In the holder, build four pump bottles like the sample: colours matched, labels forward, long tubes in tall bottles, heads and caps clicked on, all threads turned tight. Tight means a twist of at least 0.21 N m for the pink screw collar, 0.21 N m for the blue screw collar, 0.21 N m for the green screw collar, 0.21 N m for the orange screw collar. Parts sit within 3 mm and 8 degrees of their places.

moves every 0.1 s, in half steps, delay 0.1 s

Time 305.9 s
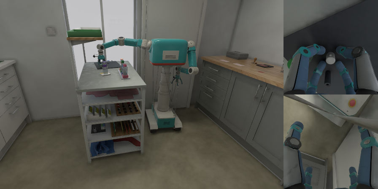C524 R631690776499600500508500600126t500427623i572500623m500572623r428500623e660625710 L381617721500600499429500571034t500524623i524500623m500477623r476500623e438550765

Lt500495500i496500500m500506500r505500500
Lt500495500i494500500m500506500r506500500
Lt500495500i494500500m500506500r506500500
Lt500495500i495500500m500506500r506500500
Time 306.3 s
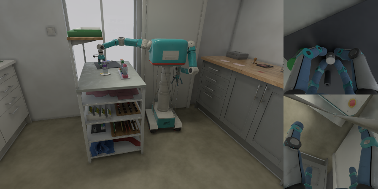C524 R631690776499600500508500600126t500427623i572500623m500572623r428500623e660625710 L381617721500600499429500570019t500516623i517500624m500484624r483500624e438551765

Lt500495500i494500500m500506500r506500500
Lt500499499i494500499m500502499r507500499
Lt500498499i498500499m500504498r503500499
Lt500494497i493500496m500509495r507500495
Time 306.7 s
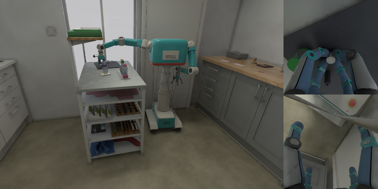C524 R631690776499600500508500600126t500427623i572500623m500572623r428500623e660625710 L381617721500600499429500570015t500515624i514500624m500486624r486500625e438551765

Lt500491496i489500494m500513494r512500493
Lt500489495i486500492m500516492r515500492
L502494498r513500493
L505474494500494500500
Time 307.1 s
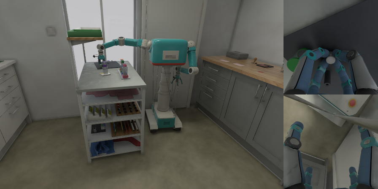C524 R631690776499600500508500600126t500427623i572500623m500572623r428500623e660625710 L382617721500600499429500570013t500514623i514500623m500487623r487500623e438551765

L509452489500486500500t500490495i487500493
L527430472502466500500
L543420454502444500500
L554424437502426500500
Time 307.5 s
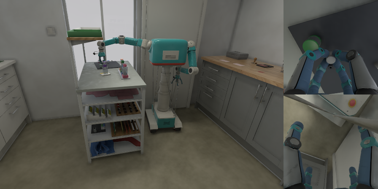C524 R631690776499600500508500600126t500427623i572500623m500572623r428500623e660625710 L387604716500600500414500550013t500514623i513500623m500487623r487500623e439544766

L561436428502416498500
L564450424500414498500
L564462420500414498500
L564470420500414498500e490500463
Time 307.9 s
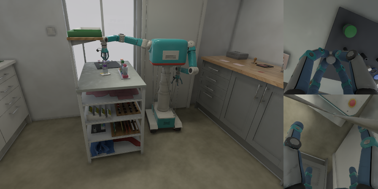C524 R631690776499600500508500600126t500427623i572500623m500572623r428500623e660625710 L399593702500600500400500497013t500514623i513500623m500487623r487500623e439541763

L566476418500414498500
L564480418498414498500
L564482418498412500500
L564484420500412500500
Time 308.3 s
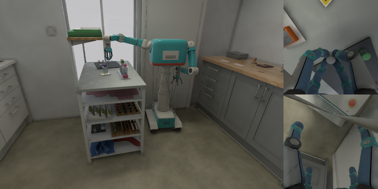C524 R631690776499600500508500600126t500427623i572500623m500572623r428500623e660625710 L413589684500600500422500437013t500514623i513500623m500487623r487500623e437540754

L566484420500414498500
L566486422500414498500
L564488424498414500500
L566490424498414500500
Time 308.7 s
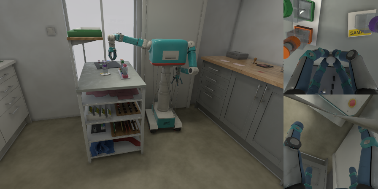C524 R631690776499600500508500600126t500427623i572500623m500572623r428500623e660625710 L427586667500600500477500403013t500514623i513500623m500487623r487500623e436537740

L565494428500414498500
L565496430500412498500
L565498432498412500500
L564500436498414500500
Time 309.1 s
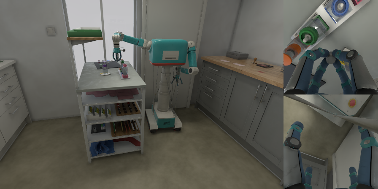C524 R631690776499600500508500600126t500427623i572500623m500572623r428500623e660625710 L441585651500600500541500409013t500514623i513500623m500487623r487500623e438533725

L562502440500420500500
L549504452500436500500
L535502467500454500500
L518500484500474500500
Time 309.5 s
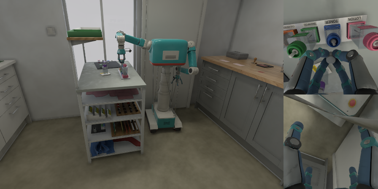C524 R631690776499600500508500600126t500427623i572500623m500572623r428500623e660625710 L454586639500600500582500443013t500514623i513500623m500487623r487500623e442530712

L507498495i487501494m500514493r512501494
hold
hold
L508500505498508496500t500489494i487501493r512501494
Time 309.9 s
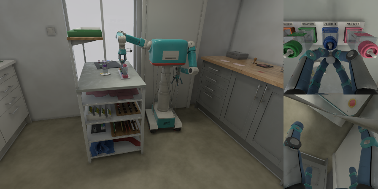C524 R631690776499600500508500600126t500427623i572500623m500572623r428500623e660625710 L455586638500600500586500449013t500514623i514500623m500487624r487500623e444530710

L515502508501512492500
L513504507501510492500
L508506503500508496500
L504508502
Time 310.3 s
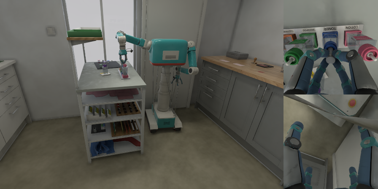C524 R631690776499600500508500600126t500427623i572500623m500572623r428500623e660625710 L458587639505600500582496444013t500513623i513500623m500487624r487500623e443530711

L502508500
L500506500
hold
hold
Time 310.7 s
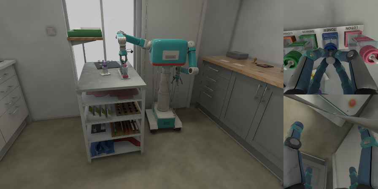C524 R631690776499600500508500600126t500427623i572500623m500572623r428500623e660625710 L458588639505600500582496442013t500513623i513500623m500487624r487500623e443530710

hold
Lt500482490i477501485m500525484r523501486
Lt500473481i465501471m500537469r535501472
L500510500t500470476i461501464m500540461r539501464
L500518500t500470475i462501464r539501464
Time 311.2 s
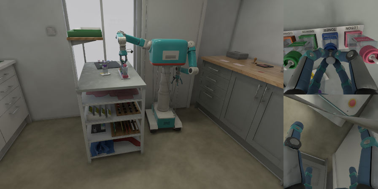C524 R631690776499600500508500600126t500427623i572500623m500572623r428500623e660625710 L458589639505600500582496442011t500513623i513500622m500488623r488500623e443530711

L498522502i462501465r538501465
L498524502t500471476i463501465m500539463r538501465
L498522502
Lt500472478m500539462r539500463
